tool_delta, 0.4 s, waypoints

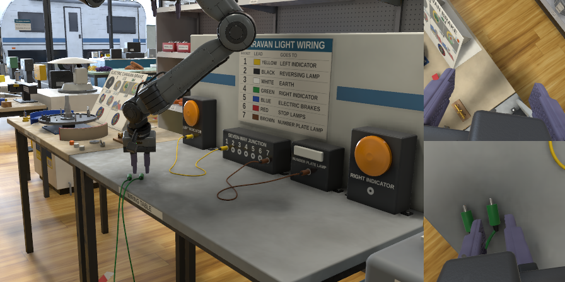R -217 388 1350, -3 95 33, 100 0 10, 26. L -197 -109 2044, 0 86 51, 98 10 -15, 94. Base. Camera 1229, 0 22 98, 100 -1 0

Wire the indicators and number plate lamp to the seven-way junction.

R501500525500500500500 L500500500 B500500500
